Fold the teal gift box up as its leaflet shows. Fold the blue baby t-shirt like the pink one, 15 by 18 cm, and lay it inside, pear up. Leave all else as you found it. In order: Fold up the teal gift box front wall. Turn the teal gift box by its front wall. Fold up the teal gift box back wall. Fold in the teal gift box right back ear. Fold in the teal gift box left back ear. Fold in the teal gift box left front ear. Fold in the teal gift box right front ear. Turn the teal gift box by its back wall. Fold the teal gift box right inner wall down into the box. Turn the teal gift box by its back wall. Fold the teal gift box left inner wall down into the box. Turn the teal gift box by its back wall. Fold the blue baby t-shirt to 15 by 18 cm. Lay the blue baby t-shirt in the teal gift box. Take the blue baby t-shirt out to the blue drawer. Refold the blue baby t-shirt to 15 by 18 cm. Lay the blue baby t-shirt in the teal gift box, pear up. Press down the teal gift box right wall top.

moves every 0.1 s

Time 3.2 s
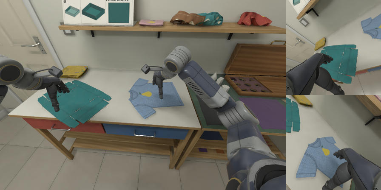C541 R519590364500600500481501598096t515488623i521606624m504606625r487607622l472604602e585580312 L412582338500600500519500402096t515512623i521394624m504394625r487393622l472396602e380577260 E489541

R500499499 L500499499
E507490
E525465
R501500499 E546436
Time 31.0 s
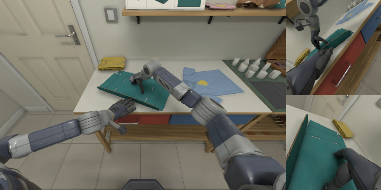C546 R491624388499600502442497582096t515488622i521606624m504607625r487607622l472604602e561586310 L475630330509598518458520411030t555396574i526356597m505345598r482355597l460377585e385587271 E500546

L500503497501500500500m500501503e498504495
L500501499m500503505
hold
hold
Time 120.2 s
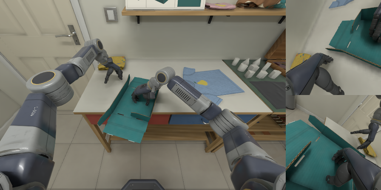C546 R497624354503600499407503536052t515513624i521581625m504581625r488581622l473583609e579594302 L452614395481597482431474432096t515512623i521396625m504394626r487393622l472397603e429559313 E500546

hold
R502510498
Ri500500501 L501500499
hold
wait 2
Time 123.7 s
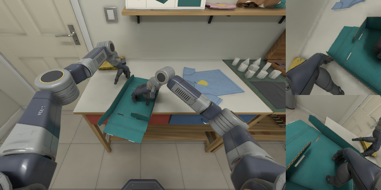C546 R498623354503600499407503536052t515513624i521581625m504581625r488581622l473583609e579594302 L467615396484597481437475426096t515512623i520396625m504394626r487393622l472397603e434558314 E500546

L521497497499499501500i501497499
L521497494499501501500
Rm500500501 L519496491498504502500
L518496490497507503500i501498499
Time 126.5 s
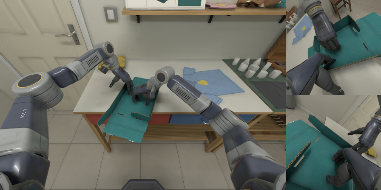C546 R498623354503600499407503536052t515513624i521580625m504580625r488581622l473583609e579593302 L466614374470595501405470503096t515512623i521394624m504394626r487393622l472397603e421559310 E500546

L501500500
hold
Ri500497501m499501501
hold
Li501498499
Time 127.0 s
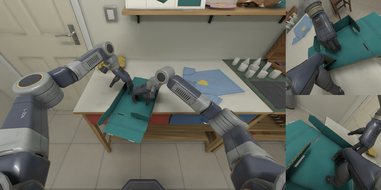C546 R497623354503600499407503536052t515513624i521581625m504580625r488581622l473583609e579593302 L466614374470595501405470503096t515512623i521397625m504394626r487393622l472397603e421559310 E500546

Rm500501501 Li501497499
hold
Li500496499
Rm500501501
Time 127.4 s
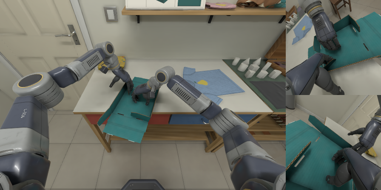C546 R497623354503600499407503536052t515513624i521580625m504580625r488581622l473583609e579593302 L466614374470595501405470503096t515512623i522394624m504394626r487393622l472397603e421559310 E500546

Li499500500
Ri501497501
hold
hold
Rm499501501
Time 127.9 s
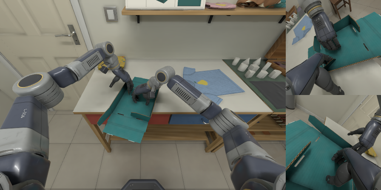C546 R497623354503600499407503537052t515513624i521580626m504580625r488581622l473583609e579593302 L466614374470595501405470503096t515512623i521393624m504394626r487393622l472397603e421559310 E500546

Li500501501
Ri500497500
hold
hold
Rm500501501
hold
hold
hold
hold
hold
Rm500502501
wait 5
Ri500497500
Rm500502500
hold
hold
Ri500497500
hold
hold
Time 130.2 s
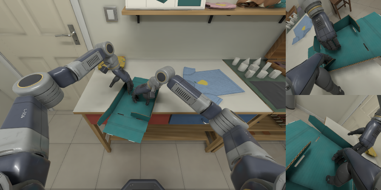C546 R498623354503600499407503537052t515513624i521581625m504581625r488581622l473583609e579593302 L466614374470595501405470503096t515512623i521394624m504394626r487393622l472397603e421559310 E500546

Rm501501501
hold
hold
hold
hold
hold
hold
Rm500501501
hold
hold
Ri499496501
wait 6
Ri500497500
L501497500
L504490501e506491502
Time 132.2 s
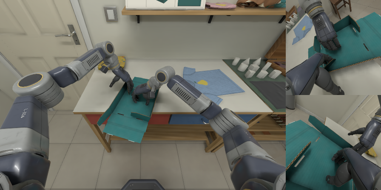C546 R497623354503600499407503536052t515513624i521580626m504580625r488581622l473583609e579593302 L466613374470595501405470503096t515512623i521394624m504394626r487393622l472397603e421559310 E500546

Ri500497500 L506482501
L502479499
L497480495
L491483490
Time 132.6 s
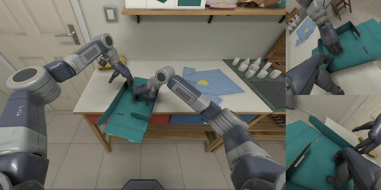C546 R497623354503600499407503536052t515513624i521580625m504580625r488581622l473583609e579593302 L467605374470595501405470503096t515512623i521395624m504394626r487393622l472397603e421554310 E500546

Ri500497500 L486486487
L482491484
L479495481499499500500
L477497480e474497486
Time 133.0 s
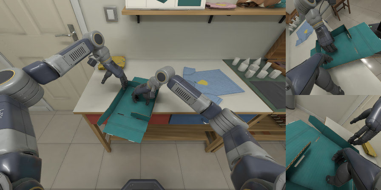C546 R497623354503600499407503536052t515513624i521580625m504580625r488581622l473583609e579593302 L458601366470595501405470503096t515512623i521395624m504394626r487393622l472397603e411552305 E500546

Ri500497500 L477498479500499500500
L476499479500498500500
L476499478
L477499478
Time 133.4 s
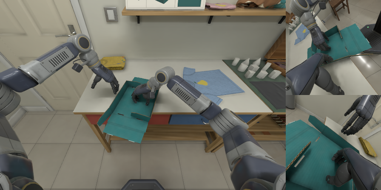C546 R498623354503600499407503536052t515513624i521580625m504580625r488581622l473583609e579594302 L447601356470595501405470501096t515512623i521395624m504394626r487393622l472397603e399553297 E500546

L478500477500499500500e477499478
Rm500502501 L479502476e478499477
L480503475499499500500e480501477
L482504475499498500500
